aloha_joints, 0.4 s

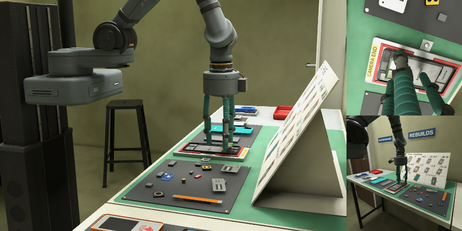R joints -4 3 37 121 -6 25 24, 537 17 43, 0 0 -100, -50 -87 0, 58. Torso joints 807. Base. Camera 781 -1026 358, -34 91 -22, 94 34 -3
[-0.072, 0.058, 0.637, 2.119, -0.104, 0.440, 0.419, 0.45, 0.807, 0.000, 0.000, 0.000]

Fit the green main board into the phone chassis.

[-0.069, 0.055, 0.665, 2.128, -0.093, 0.397, 0.400, 0.43, 0.807, 0.000, 0.000, 0.000]
